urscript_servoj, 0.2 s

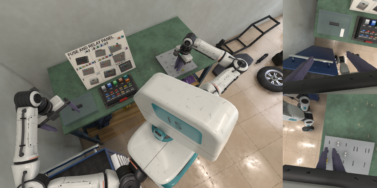R joints 118 101 -109 114 -85 96 -57, 319 -470 927, 4 12 -99, 95 -32 0, 17. L joints 124 47 -100 86 113 -106 40, 468 283 1116, 0 0 -100, 0 -100 0, 128. Torso joints 334. Base. Camera 25 133 1822, 34 -27 -90, -71 -70 -5
servoj([2.0599, 1.7680, -1.9041, 1.9861, -1.4885, 1.6741, -0.9988]) # right
rq_move(221) # right
servoj([2.1708, 0.8202, -1.7531, 1.5060, 1.9657, -1.8551, 0.7065]) # left
rq_move(0) # left
set_torso([0.334])
set_base([0.000, 0.000, 0.0000])

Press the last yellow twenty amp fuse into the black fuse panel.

servoj([2.0637, 1.8357, -1.9203, 1.9145, -1.5518, 1.6934, -1.1350]) # right
servoj([2.1708, 0.8194, -1.7534, 1.5051, 1.9651, -1.8554, 0.7060]) # left
set_base([0.000, 0.000, 0.0002])
